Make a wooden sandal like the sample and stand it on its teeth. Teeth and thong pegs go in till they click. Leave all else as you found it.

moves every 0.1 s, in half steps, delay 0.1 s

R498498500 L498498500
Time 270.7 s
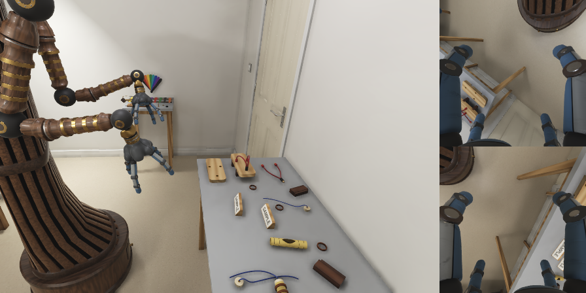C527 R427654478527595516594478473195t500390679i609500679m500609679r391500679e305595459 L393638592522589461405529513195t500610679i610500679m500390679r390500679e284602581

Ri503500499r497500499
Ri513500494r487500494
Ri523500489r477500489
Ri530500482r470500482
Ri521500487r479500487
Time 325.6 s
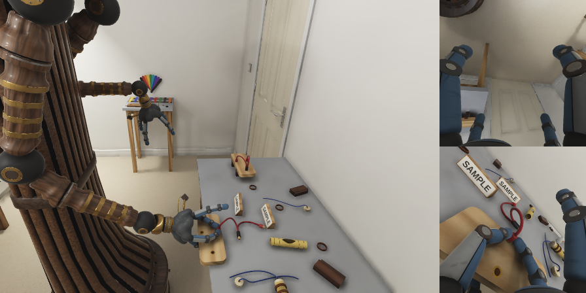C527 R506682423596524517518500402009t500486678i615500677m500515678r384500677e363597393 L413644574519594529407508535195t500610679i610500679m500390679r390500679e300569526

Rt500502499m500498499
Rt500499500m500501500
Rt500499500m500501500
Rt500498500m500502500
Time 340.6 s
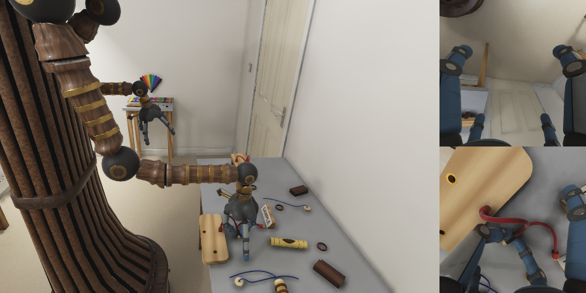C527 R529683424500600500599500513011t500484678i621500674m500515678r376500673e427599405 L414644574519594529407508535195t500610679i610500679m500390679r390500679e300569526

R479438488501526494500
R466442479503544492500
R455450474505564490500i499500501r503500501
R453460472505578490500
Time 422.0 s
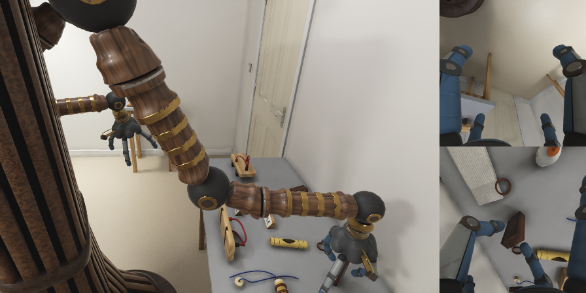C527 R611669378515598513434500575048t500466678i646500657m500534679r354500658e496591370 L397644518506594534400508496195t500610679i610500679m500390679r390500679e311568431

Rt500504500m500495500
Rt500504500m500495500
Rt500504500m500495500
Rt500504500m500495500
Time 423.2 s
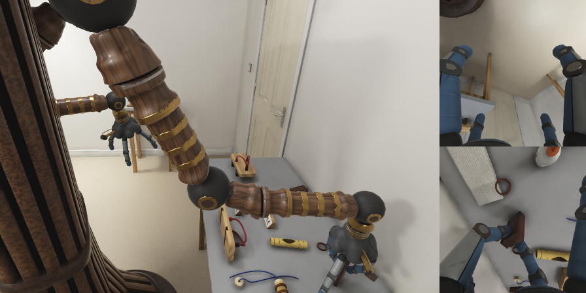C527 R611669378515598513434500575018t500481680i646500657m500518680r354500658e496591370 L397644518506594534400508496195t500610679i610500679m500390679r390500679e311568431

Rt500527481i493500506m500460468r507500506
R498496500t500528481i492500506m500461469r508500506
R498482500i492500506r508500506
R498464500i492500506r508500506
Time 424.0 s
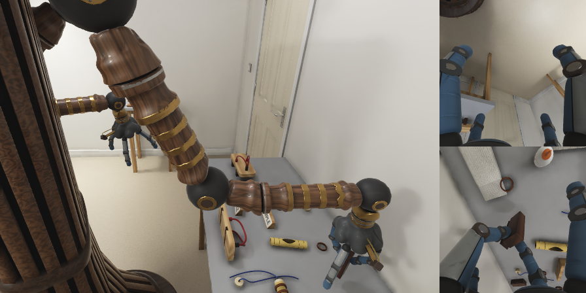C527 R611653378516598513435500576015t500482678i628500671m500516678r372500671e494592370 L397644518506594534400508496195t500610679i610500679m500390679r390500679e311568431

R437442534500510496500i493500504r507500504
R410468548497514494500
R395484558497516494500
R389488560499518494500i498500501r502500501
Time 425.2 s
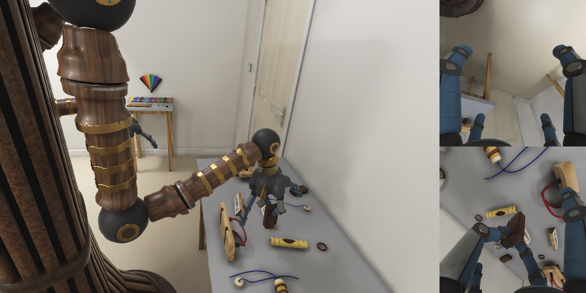C527 R547640413523596514464495593015t500482678i619500676m500516678r381500676e445602350 L397644518506594534400508496195t500610679i610500679m500390679r390500679e311569431

R393502558511514507500
R397502555507514507500
R406504551501514506500
R422508543494512505500
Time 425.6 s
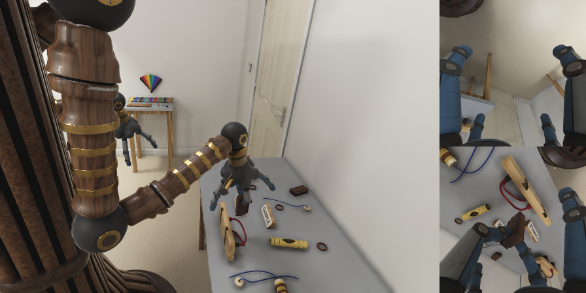C527 R523641426521596516476489596015t500482678i619500676m500516678r381500676e438602344 L396644518506594534400508496195t500610679i610500679m500390679r390500679e311569431

R433510538488510503500
R443510533486510501500
R456508526488508501500
R469506517492504503500
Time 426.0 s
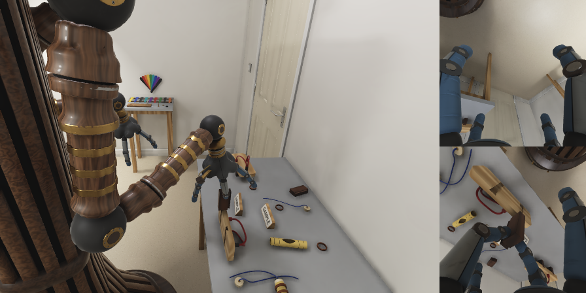C527 R509643434521598506484498599015t500482678i619500676m500516678r381500676e440602347 L396644519506594534400508496195t500610679i610500679m500390679r390500679e311569431

R485502507496502502500
hold
hold
hold
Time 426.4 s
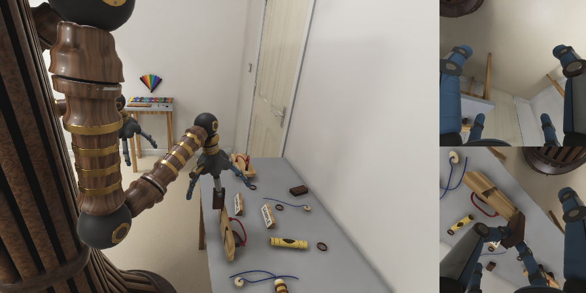C527 R506643436521598503486500599015t500482678i619500676m500516678r381500676e440602348 L396644519506594534400508496195t500610679i610500679m500390679r390500679e311569431

hold
hold
R502500498
hold
R500500498
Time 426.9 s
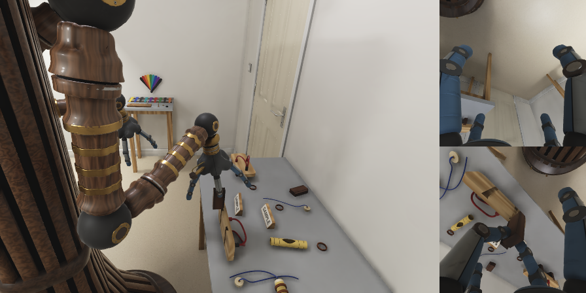C527 R506644435520598503486500599015t500482678i619500676m500516678r381500676e440602348 L396644519506594534400508496195t500610679i610500679m500390679r390500679e311569431

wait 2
R498506496
R495512494
R498512496
R500508498
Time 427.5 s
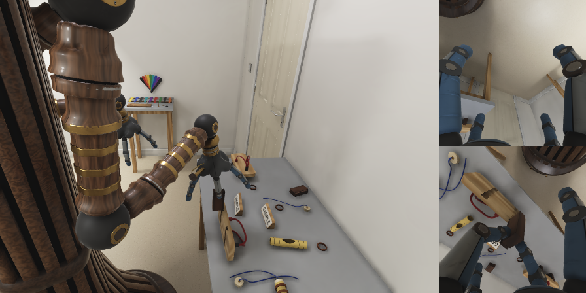C527 R506645435520598503486500599015t500482678i619500676m500516678r381500676e440602347 L396644519506594534400508496195t500610679i610500679m500390679r390500679e311569431

R502506498
R504502500
R504502500
R502502498
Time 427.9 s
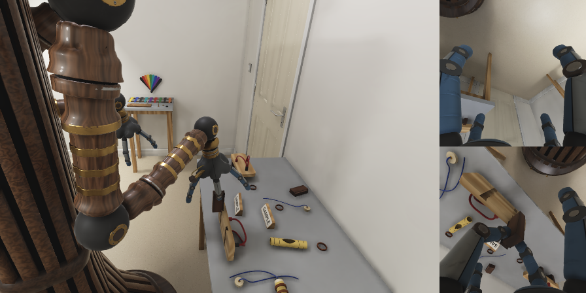C527 R506647435520598503486500599015t500482678i619500676m500516678r381500676e440602347 L396644519506594534400508496195t500610679i610500679m500390679r390500679e311569431

R500506498
R498508498
R498508498
R500508498
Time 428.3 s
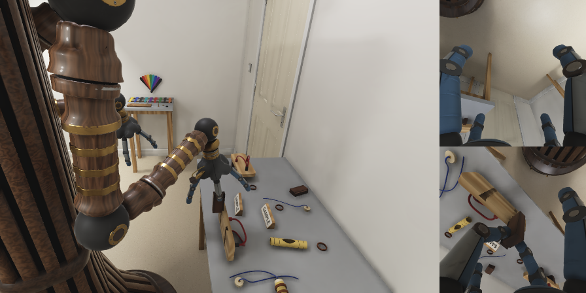C527 R506648435520598503486500599015t500482678i619500676m500516678r381500676e439602346 L396644519506594534400508496195t500610679i610500679m500390679r390500679e311569431

hold
R500502498
hold
hold
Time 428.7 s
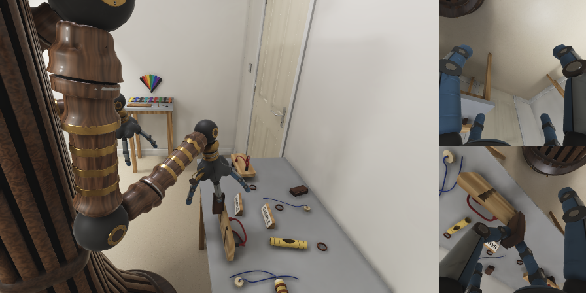C527 R506649435520598503486500599015t500482678i619500676m500516678r381500676e439602346 L396644519506594534400508496195t500610679i610500679m500390679r390500679e311569431

R500510498t500530479i499500500m500458466
R500522498t500532477m500456463
R500532500i499500500m500455462r501500500
R500540500498498500500i498500501
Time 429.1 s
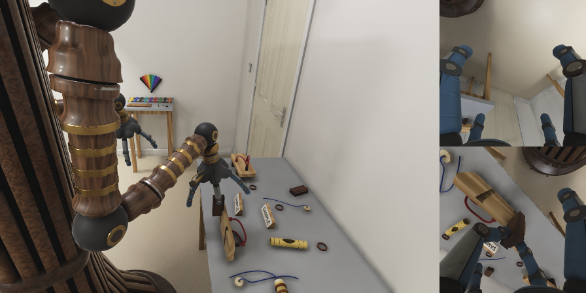C527 R506654435520598503486500599015t500482678i617500676m500516678r382500676e439602346 L396644519506594534400508496195t500610679i610500679m500390679r390500679e311569431

R500544498
R500544498r502500501
R500544500
R500542500
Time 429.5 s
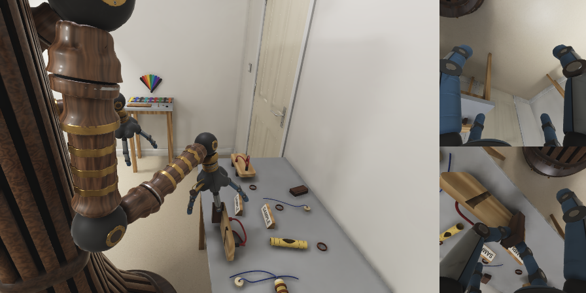C527 R506664435520598502485502599015t500482678i616500677m500516678r384500677e439602345 L396644519506594534400508496195t500610679i610500679m500390679r390500679e311569431

R500534498500498500500
R500526498
R502520500500500500500
R504520498
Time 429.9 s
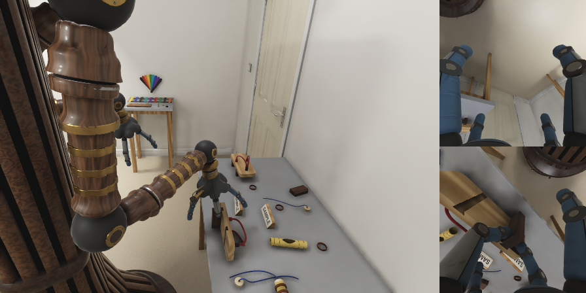C527 R506669436520598501484502599014t500482678i616500677m500516678r384500677e439602346 L396644518506594534400508496195t500610679i610500679m500390679r390500679e311569431

R504526498
R506530497
R506532497
hold
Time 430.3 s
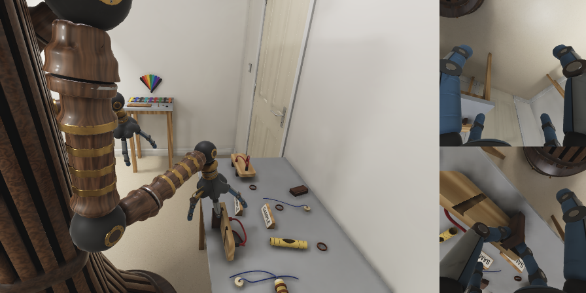C527 R506670436521598502485502599014t500482677i616500677m500516677r384500677e439602346 L396644518507594534400508496195t500610679i610500679m500390679r390500679e311568431

R504522498
R502512498
R500504498
R500494496
R498490496
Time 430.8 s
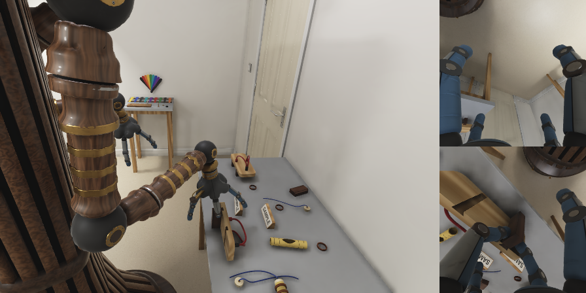C527 R506670436520598501484502599015t500482678i616500677m500516677r384500677e439602346 L396644519506594534400508496195t500610679i610500679m500390679r390500679e311569431

R498490498
hold
R500496500
hold
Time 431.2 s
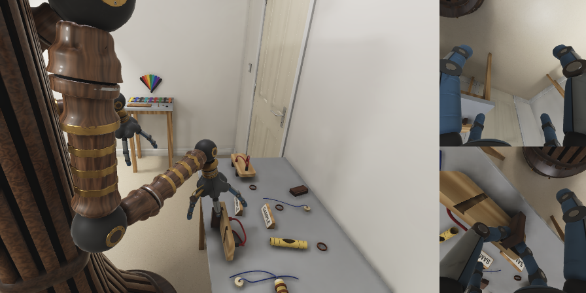C527 R506668435520598501484502599015t500481678i616500677m500515677r384500677e439602345 L396644519506594534400508496195t500610679i610500679m500390679r390500679e311569431

hold
hold
R500502498
R500504498
R500506498
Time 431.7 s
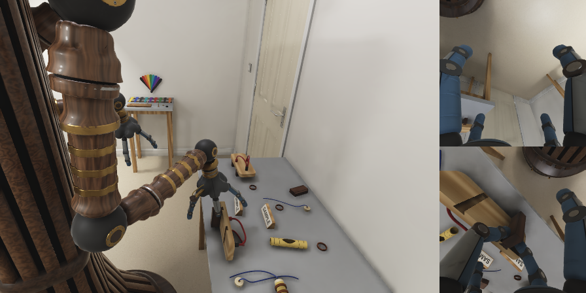C527 R506669436520598501484502599015t500481678i616500677m500516677r384500677e439602345 L396644519506594534400508496195t500610679i610500679m500390679r390500679e311569431

R500506498t500525483m500464474
Rt500509495m500487493
Rt500499500m500501500
Rt500499500
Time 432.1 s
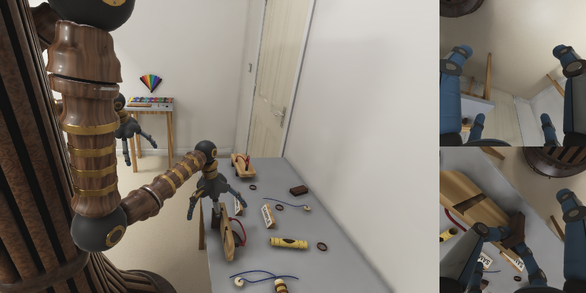C527 R506669436520598501484502599016t500480678i616500677m500516678r384500677e439602345 L396644519506594534400508496195t500610679i610500679m500390679r390500679e311569431

Rt500499500m500501500
Rt500498499m500501499
Rt500495500i506500497m500507500r494500497
Rt500489500i517500491m500513500r483500491
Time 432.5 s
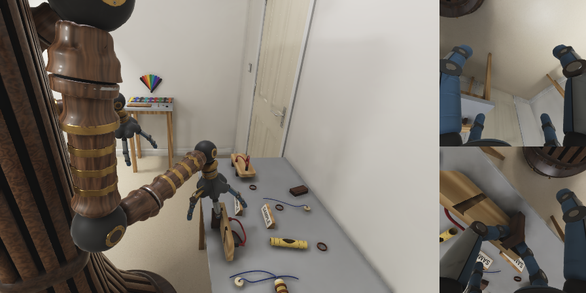C527 R506670435520598501484502599024t500477678i617500677m500520678r383500677e439602345 L396644519506594534400508496195t500610679i610500679m500390679r390500679e311569431

Rt500492501i519500489r479500487
Rt500496501i516500489m500507501r481500487
R500498498i512500491m500502501r488500490
R498486498i510500492r491500493
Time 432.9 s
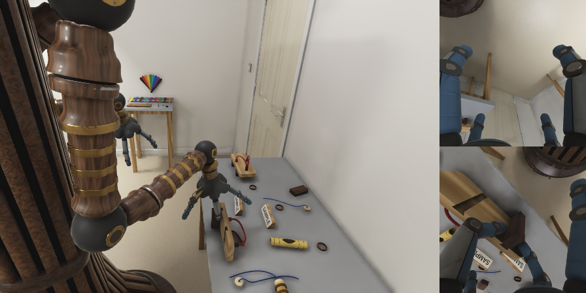C527 R506670435520598501484502599042t500469679i638500664m500531679r360500662e439602345 L396644519506594534400508496195t500610679i610500679m500390679r390500679e311569431

R494472499i507500494
R492446499506500499500e499500486
R490422497512498501500i502500498r499500499
R491408495520498502500
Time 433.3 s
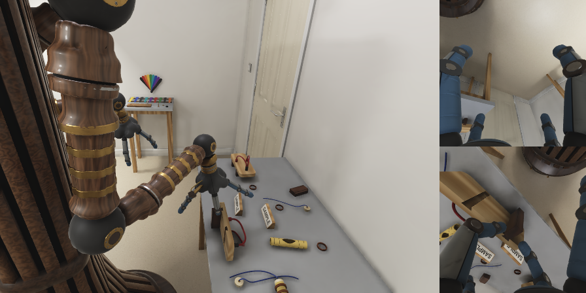C527 R504658436520598506484497599042t500469679i645500658m500531679r354500658e438602342 L397644519506594534400508496195t500610679i610500679m500390679r390500679e311569431

R497406492528498503500
R499426494526498504500
R502452498520498502500r498500498
R502476500
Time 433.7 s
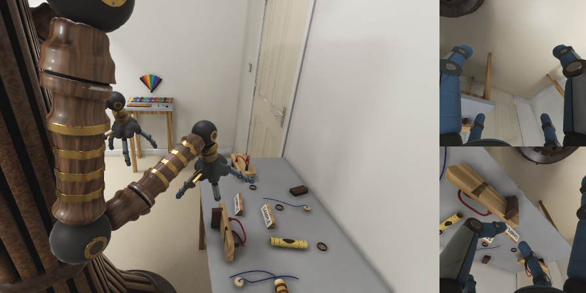C527 R504642435518595524483479596042t500469679i645500658m500531679r356500659e433600337 L396644518506594534400508496195t500610679i610500679m500390679r390500679e311569431

hold
Rr497500497
hold
hold
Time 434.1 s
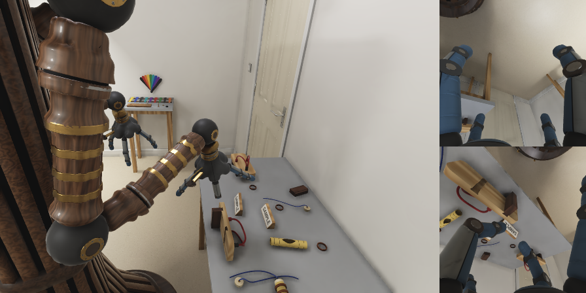C527 R504641435518595525483478596042t500469679i645500658m500531679r356500660e432600336 L396644519506594534400508496195t500610679i610500679m500390679r390500679e311569431

B504505505
B510515514
B516526524
R501502510500500500500 B521535533
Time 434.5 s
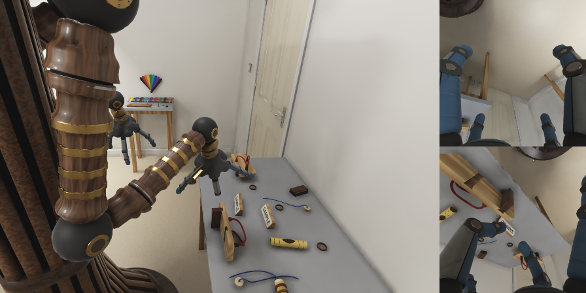C527 R502641445516595526479477595042t500469679i645500658m500531679r356500660e435600345 L392643524505594535401508492195t500610679i610500679m500390679r390500679e310569434

B526542540
B530548545
B532552548
B532553550
